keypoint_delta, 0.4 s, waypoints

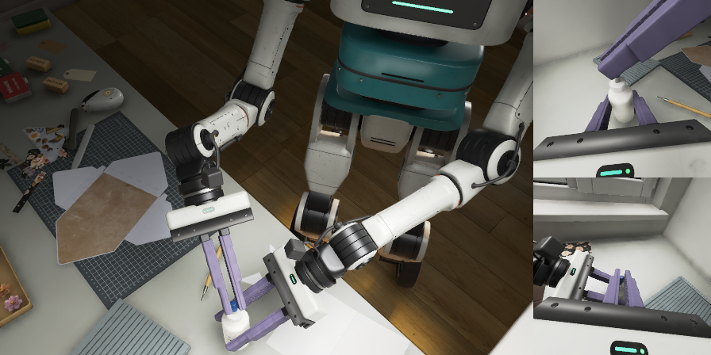R -51 722 323, 28 57 -78, -94 0 -34, 11. L -63 820 319, -78 53 -33, -39 0 92, 44. Camera 873, 0 78 62, 100 0 0

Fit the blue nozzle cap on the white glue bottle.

R500505498490504500510505507 L500500500501501496498501504
